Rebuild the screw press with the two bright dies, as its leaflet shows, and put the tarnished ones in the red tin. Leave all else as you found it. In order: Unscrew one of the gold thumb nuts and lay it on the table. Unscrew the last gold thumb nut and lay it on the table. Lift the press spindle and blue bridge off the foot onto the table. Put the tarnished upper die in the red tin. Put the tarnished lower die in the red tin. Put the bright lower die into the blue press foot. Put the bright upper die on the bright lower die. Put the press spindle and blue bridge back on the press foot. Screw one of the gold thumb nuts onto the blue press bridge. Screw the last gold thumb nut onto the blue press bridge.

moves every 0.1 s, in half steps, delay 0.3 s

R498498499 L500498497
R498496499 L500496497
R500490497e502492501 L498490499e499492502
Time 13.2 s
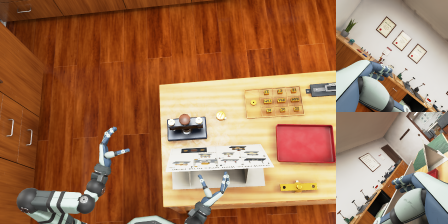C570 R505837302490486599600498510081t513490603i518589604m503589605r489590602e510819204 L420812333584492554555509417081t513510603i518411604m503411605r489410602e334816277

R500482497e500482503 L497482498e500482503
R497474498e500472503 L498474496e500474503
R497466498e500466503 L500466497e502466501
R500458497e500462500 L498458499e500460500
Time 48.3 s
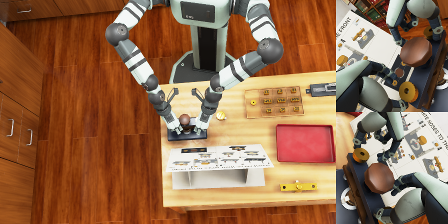C570 R466872365503600506546504411040t516513605i520566605m505566605r492534556e417786433 L494873364496600505539497592041t511488604i520434605m505434605r492466556e558781404

Rt501502500i500499500m500498500 Lt500498500i500501500m500502500
Rt501505500i500495500m500495500 Lt500495500i500505500m500505500
Rt501505500m500495500 Lt499492500m500505500
Rt500505500i500495500m500495500 Lt499495500i500505500m500505500
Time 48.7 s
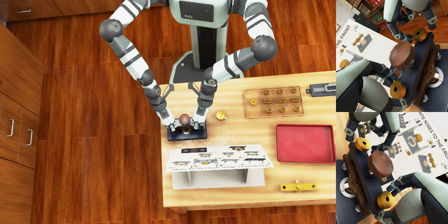C570 R461871366500600500546500411039t512513605i520565605m505565605r492534556e413784436 L493872368500600500539500592040t513487605i520435605m505435605r492466556e555779404

Rt500505500i500495500m500495500 Lt500496500i500505500m500505500
Rt500505500i500495500m500495500 Lt500496500i500505500m500505500
Rt500502499i501500500m500499500 Lt500496499i500501499m500501499
Rt500507498i500498499m500498499r500500499 Lt501491498i500502499m500502499r500500498
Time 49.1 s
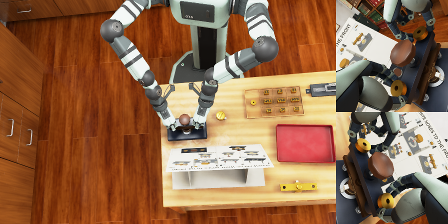C570 R462871366500600500546500411030t513518605i519560605m505560605r492534556e414784436 L493872368500600500539500592029t512481605i520440605m505440605r492466556e555779404

Rt501513496i499496498m500497498r500500497 Lt501487497i500504499m500504498
Rt501510498i499497499 Lr500500497
Rt501510498i500496499m500496499 Lt501488497i499506499m500506498
R502492501r500500498 L500494500t501488497i499507499m500507498r500500498
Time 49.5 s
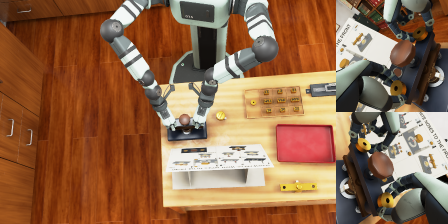C570 R462871366500600500546500411025t513520605i520557605m505557605r492534555e414784436 L493872368500600500539500592025t513479604i520442605m505442605r492466555e555779404

R502488501r500500498 L500490500r500500498
Rr500500498 L502490501t501486496r500500498
Li499506498r500500498
Rr500500498 Lr500500498
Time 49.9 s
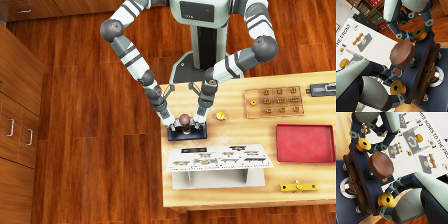C570 R462871367500600500546500411023t513521604i520557605m505556605r492534552e414784436 L493872368500600500539500592023t513478604i520443605m505443605r492466552e555779404

Lr500500498
L500498503
Rr500501498
R502488501 L500488503r500499499
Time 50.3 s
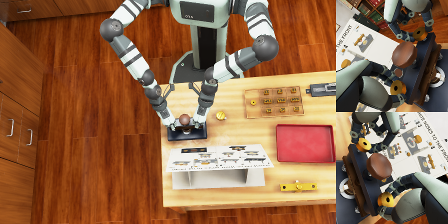C570 R462870366500600500546500411023t513521604i520557605m505557605r492534550e414783436 L493871368500600500539500592022t513478604i520444605m505443605r492466550e555778405

R502472501 L500472503e505492504
R498466509500506500500 L508468503498494499500e506490505
R494476518500514500500t500509498r500501499 L518474503498488499500e504490505
R492494531500520500500t500510497i499495499m500495498 L530490500500482500500r500499499e508494503
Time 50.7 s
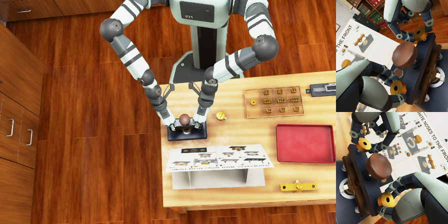C570 R462869366500600500546500411023t513521604i520557605m505557605r492535548e414783436 L493870368500600500539500592022t513478604i520444605m505443605r492466548e555778405

R491512546500522500500t501512497i499494499 L541508498500480500500
R494528558499520502500t501513497i499493499m500494498 L548530496500480500500
R499544572499520502500 L551550495500478500500
R508552580500520500500 L545566493500476500500
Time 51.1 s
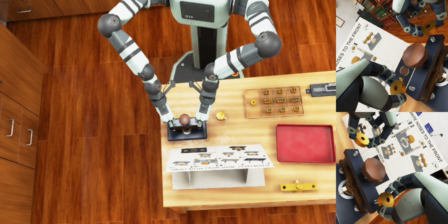C570 R461865370500600500538500407023t513521604i520557605m505557605r492536547e412779439 L497865368500600500531500595022t513478604i520444605m505443605r492465548e557775406

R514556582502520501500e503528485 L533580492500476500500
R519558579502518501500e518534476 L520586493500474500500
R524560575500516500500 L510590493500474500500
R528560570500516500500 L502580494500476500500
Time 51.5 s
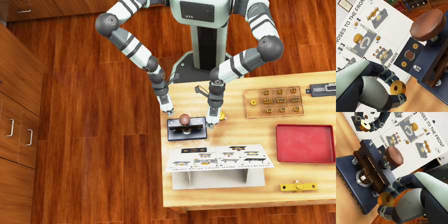C570 R461874385500600500522500403022t513522604i520557605m505556605r492536547e410780439 L507876367500600500514500599022t513478604i520444605m505443605r492464547e559781404

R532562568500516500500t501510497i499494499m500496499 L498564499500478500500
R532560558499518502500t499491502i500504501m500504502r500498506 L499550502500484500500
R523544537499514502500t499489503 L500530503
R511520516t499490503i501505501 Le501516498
